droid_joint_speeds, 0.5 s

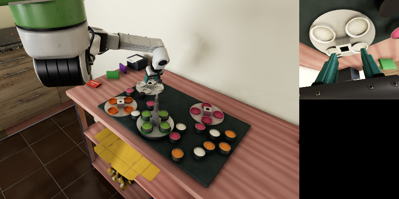R joints -53 80 102 73 -52 -79 -98, 899 245 92, 18 49 -86, -93 36 0, 50. Torso joints 521. Base. Camera 165 -450 684, 58 55 -59, 70 -71 2

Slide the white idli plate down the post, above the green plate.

[0.07, -0.03, 0.02, -0.09, 0.10, 0.02, -0.05, 0.47, 0.000, 0.000, 0.000, 0.000]
